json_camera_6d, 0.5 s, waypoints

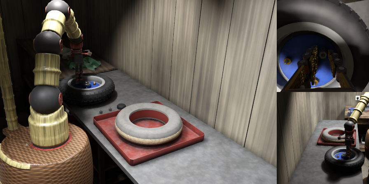R -381 -79 1907, -3 91 42, -44 -39 81, 25. Base. Camera 849, 3 -91 -42
{"arm": {"position": [-0.381, -0.079, 1.907], "rotation": [-0.896, 0.163, -0.413, -0.443, -0.386, 0.809], "gripper": 0.025}, "base": [0.000, 0.000, 0.000]}

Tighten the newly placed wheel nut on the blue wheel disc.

{"arm": {"position": [-0.381, -0.078, 1.907], "rotation": [-0.463, 0.357, -0.811, -0.886, -0.216, 0.410], "gripper": 0.000}, "base": [0.000, 0.000, 0.000]}
